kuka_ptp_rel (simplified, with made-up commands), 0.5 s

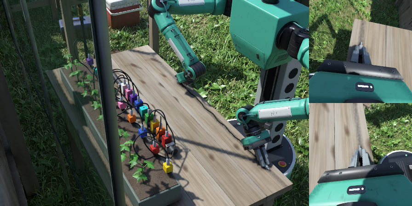R joints 96 14 -128 115 88 -99 11, 420 -180 16, 0 -71 -71, -100 1 -1, 12. L joints 94 67 -128 123 50 -101 -27, 423 495 16, 1 71 -71, 100 -1 0, 11. Torso joints 590. Base. Camera 1281 1196 1123, -36 -70 -61, -88 47 -1

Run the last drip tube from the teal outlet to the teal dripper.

R: PTP_REL {A1 2.49, A2 1.80, A3 1.45, A4 1.91, A5 1.24, A6 -0.79, A7 -0.24}
R: GRIP(0.0)
L: PTP_REL {A1 2.53, A2 0.56, A3 2.37, A4 1.79, A5 2.84, A6 -2.83, A7 -1.00}
L: GRIP(0.0)
